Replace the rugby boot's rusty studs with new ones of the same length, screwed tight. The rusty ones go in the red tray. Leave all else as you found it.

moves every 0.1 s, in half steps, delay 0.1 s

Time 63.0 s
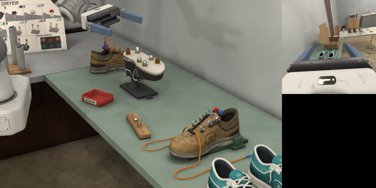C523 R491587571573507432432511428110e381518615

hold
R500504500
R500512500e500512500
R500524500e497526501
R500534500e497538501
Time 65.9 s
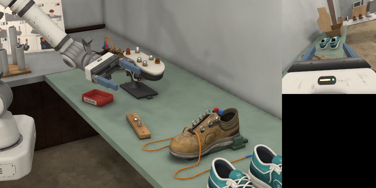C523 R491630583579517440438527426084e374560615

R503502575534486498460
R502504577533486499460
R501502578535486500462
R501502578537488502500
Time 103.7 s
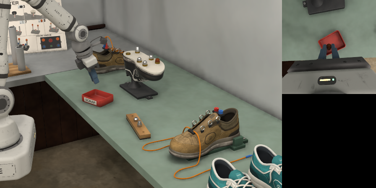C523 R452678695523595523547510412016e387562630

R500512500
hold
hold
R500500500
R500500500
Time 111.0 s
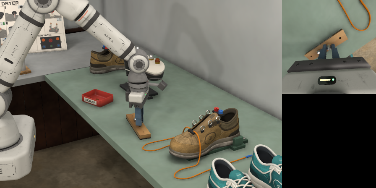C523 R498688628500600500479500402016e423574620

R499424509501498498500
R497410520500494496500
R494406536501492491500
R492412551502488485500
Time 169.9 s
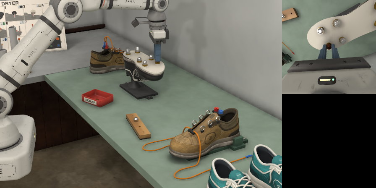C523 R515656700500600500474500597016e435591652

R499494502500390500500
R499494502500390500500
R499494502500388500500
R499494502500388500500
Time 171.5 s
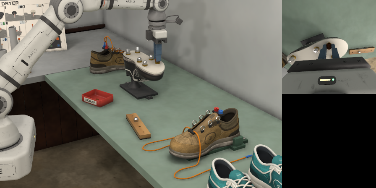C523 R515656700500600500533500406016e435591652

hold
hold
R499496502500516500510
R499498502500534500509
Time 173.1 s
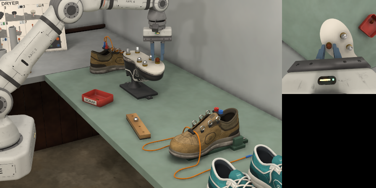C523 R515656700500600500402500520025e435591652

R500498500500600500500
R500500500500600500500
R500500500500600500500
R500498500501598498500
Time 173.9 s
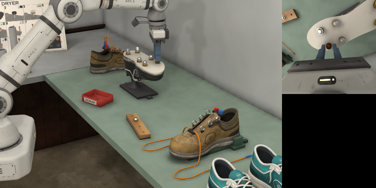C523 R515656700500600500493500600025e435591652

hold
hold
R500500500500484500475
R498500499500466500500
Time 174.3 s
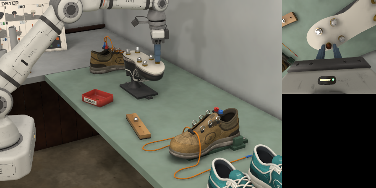C523 R515656700500600500489500599025e435591652

R498500499500438500500
R500498500500414500500
R499498502500402500500
R499498502500400500500
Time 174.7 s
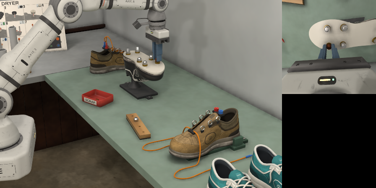C523 R515656700500600500436500577016e435590652

R499498502500400500500
R499496502500400500500
R499494502500400500500
R499494502500400500500
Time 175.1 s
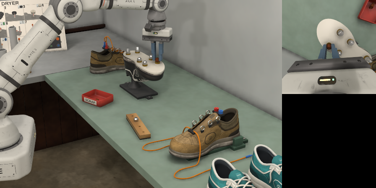C523 R515656700500600500403500522016e435590652

R499494502500400500500
R499494502500400500500
R499494502500400500500
R499494502500402500500
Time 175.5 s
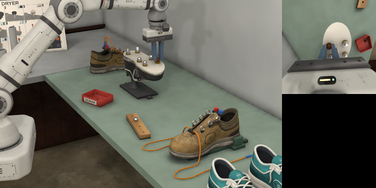C523 R515656700500600500419500442016e435591652

R499494502500402500500
R499494502500400500500
R499494502500400500500
R499494502501402498500
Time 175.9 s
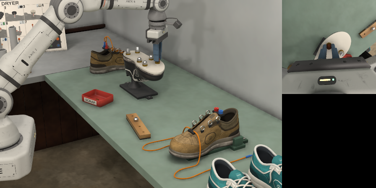C523 R515656700499600500470500405016e436591652

R499498502500410500500
R498500499500422500500
R500500500500454500500
R498500499500484500500
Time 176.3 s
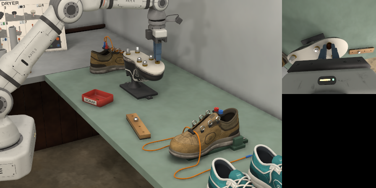C523 R515655700500600500533500406016e435591652

R500500500
hold
R500496500
R500482500
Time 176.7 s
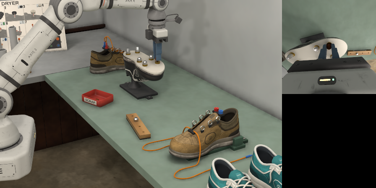C523 R515655700500600500534500406016e435591652

R496464500501500498500
R479454496504500493500
R458454495508500486500
R436470493514500478500
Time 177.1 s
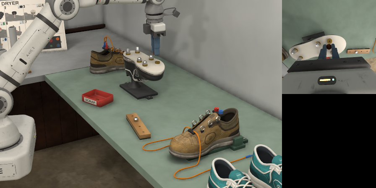C523 R511647700505600503534501406016e428584648

R420494493519498474500
R409506491520498472500
R408510490520498472500
R406520492518496478500
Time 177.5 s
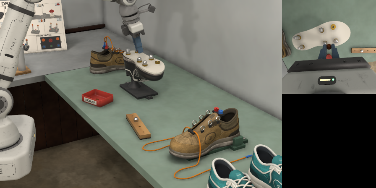C523 R495646698523596515536506407016e409570639

R406532492515496483500
R410546494510494492500
R413554493504494498500
R418564492500492504500
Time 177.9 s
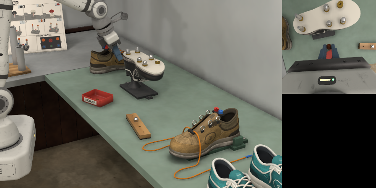C523 R473656696533591526540511409016e388562628

R422570494495492509500
R427572492493492512500
R435570495494494510500
R453562497495496509500
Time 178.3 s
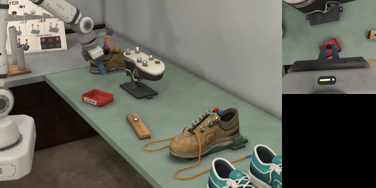C523 R458669695526594524544511411016e386562627

R472552497497496505500
R487540499
R496526500
R500512500
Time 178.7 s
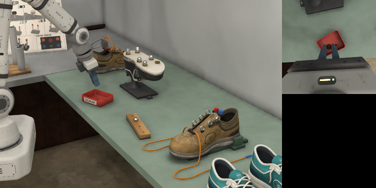C523 R453680695523595523546510412016e389563631

hold
hold
hold
hold
R497514512500498500500
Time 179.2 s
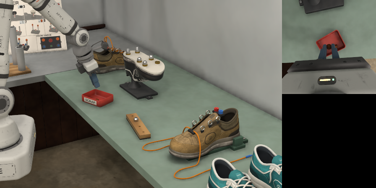C523 R453680694523595523546510412016e390563632

R495530523500496500500
R495544527500494500500
R495550523500494500500
R496544514
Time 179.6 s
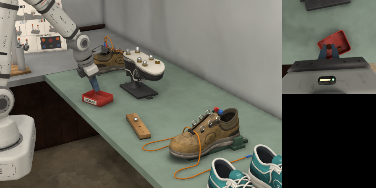C523 R452689699522595523549510413016e395566639

R500534504
R500522500
R500514500
hold
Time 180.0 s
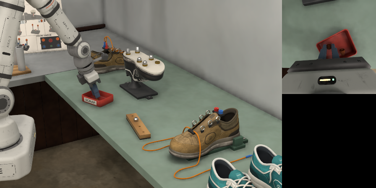C523 R452695700522595523549510414016e398567642

hold
hold
R500500500500500500512
hold
hold
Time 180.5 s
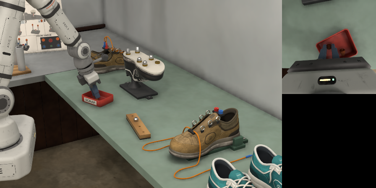C523 R452695700522595524549510414021e399567642

hold
hold
hold
R500488500
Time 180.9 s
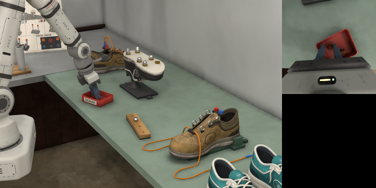C523 R452695700522595524549510414028e399567642

R500470500
R499448497
R500428496
R512416484501504498500
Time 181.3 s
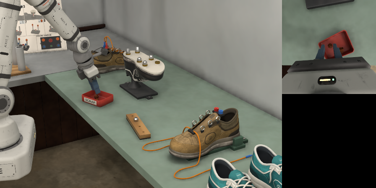C523 R452685700522595524549510414028e393564636

R526416462502512497500
R541434441503518495500
R553460422506524494500
R562482411506528494500
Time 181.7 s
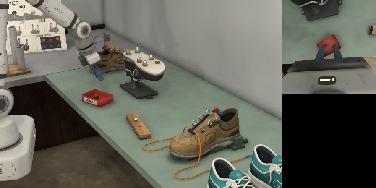C523 R460670688528593523538512408028e385562625

R564488408504528493500
R562494407500528496500
R562498407498528499500
R564502408496528507500
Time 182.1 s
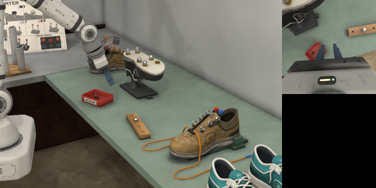C523 R474669668535592519519513403028e385561622

R563506410492528514500
R556512417489526521500
R550516427489522529500
R544520436489518533500
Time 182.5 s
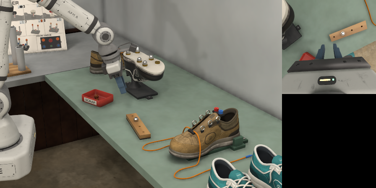C523 R486671650522597508499508400028e397563622

R542522439489516533500
R535530451492514528500
R524544465495510520500
R513546482497504512500
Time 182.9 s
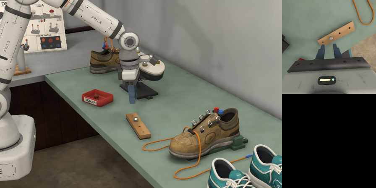C523 R493676640503600501488502401028e411568623

R504536493
R501520498
hold
hold
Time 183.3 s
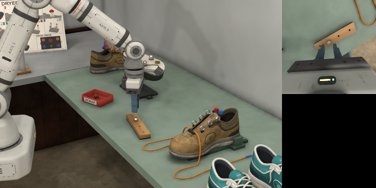C523 R494683638499600500487500401028e418571623

R497500501
hold
R500500500
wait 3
R502514501
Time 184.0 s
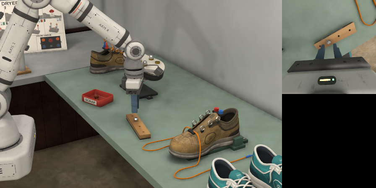C523 R494683638500600500488500401028e418571624

R502530501
R502538501
R500536500
R503526499
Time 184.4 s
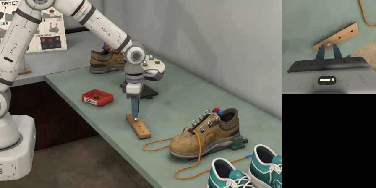C523 R494689639499600500487500401028e422574624

R500518500
R500510500
R500506500
hold
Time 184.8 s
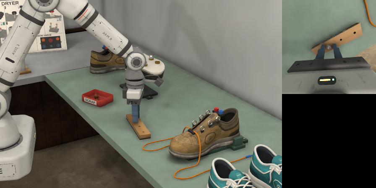C523 R494693639500600500487500401028e424575625

hold
hold
R500500500500500500472
hold
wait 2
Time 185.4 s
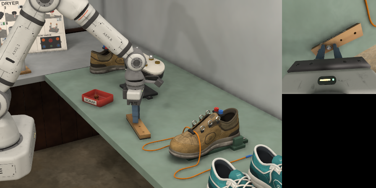C523 R494693638500600500487500401022e424575625

hold
hold
R498492499
R498476499
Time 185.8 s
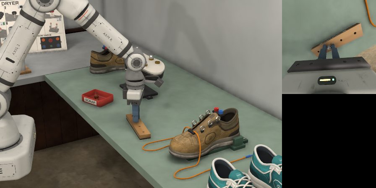C523 R494693638500600500487500401016e424574624

R499456502
R501440503
R503424507499500497500
R504408512500498496500
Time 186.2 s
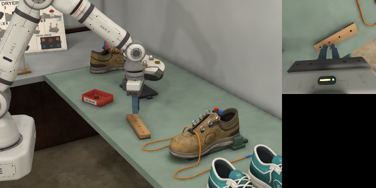C523 R495680639501600500487500401016e417571624

R508402526503494492500
R514404539502492489500
R518412554502490485500
R522422568505486480500
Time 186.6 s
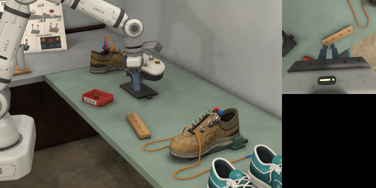C523 R497662646507600501492502400016e410568624

R526432580508484479500
R531444587506482483500
R532456593503482488500
R533466595501480494500
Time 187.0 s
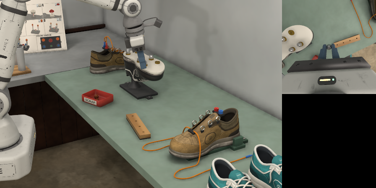C523 R503647666521598507507506400016e407567628

R532474597498480503500
R534484597494480513500
R533494595491478518500
R531500590489478521500
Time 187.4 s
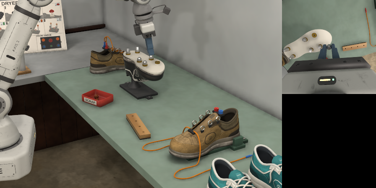C523 R510643687512599506522503403016e421576640

R526508575490482520500
R519524557493488515500
R511528532495494509500
R505526515498498503500
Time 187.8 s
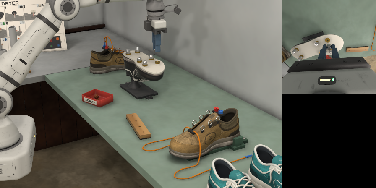C523 R515647700500600500532500405016e434590651

R501518503
hold
hold
hold
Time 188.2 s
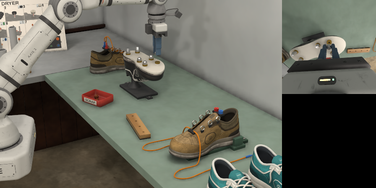C523 R515649700500600500532500405016e435590652

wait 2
R503514499
R503528499
R503530499
R500522500
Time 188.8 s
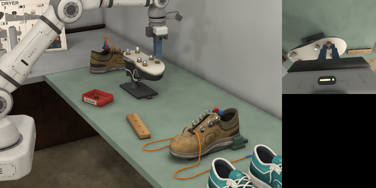C523 R515654700500600500532500405016e435591652

R500514500
R500510500
hold
hold
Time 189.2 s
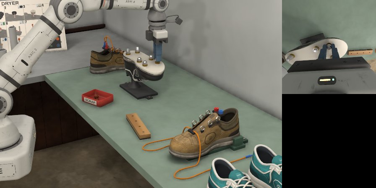C523 R515656700500600500532500405016e436591652

R500502500500516500500
R500502500500536500500
R500502500500568500500
R500502500500596500500
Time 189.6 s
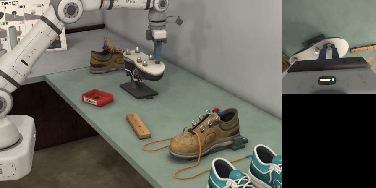C523 R515656700500600500504500400016e435591652

R500502500500610500500
R500502500500612500500
R500502500500612500500
R502502501500612500500
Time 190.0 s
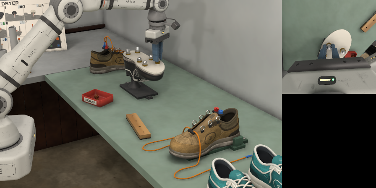C523 R515656700500600500430500429016e435591652

R502502501500612500500
R502502501500612500500
R502502501500612500500
R502502501501612498500
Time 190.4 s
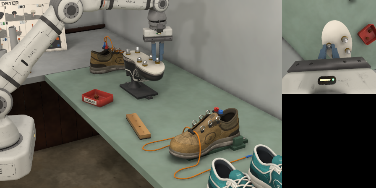C523 R515656700500600500400500493016e436591652

R502504501501612498500
R502504501500612500500
R502504501500612500500
R503504502501614498500
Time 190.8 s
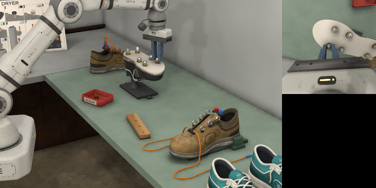C523 R515656700500600500435500576016e435591652

R503504502501614498500
R504504500500612500500
R504504500500612500500
R504504500501612498500
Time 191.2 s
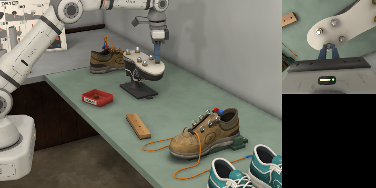C523 R515656700499600500514500599016e436591652

R503504499501612498500
R503504499501612498500
R503504499500612500500
R503504499500612500500
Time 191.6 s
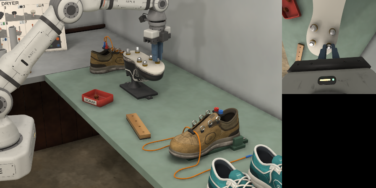C523 R515656700500600500576500565016e435591652

R503504499500612500500
R503504499500612500500
R503504499500612500500
R503504499500610500500
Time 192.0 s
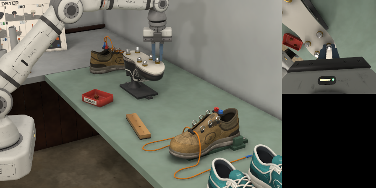C523 R515656700499600500597501477016e436591652

R501504498500602500500
R501504498500586500500
R501504498500552500500
hold
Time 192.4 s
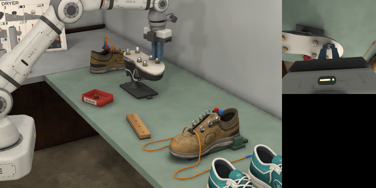C523 R515656700500600500568500426016e436591652

R501504498500504500500
hold
hold
R500502500498484499510
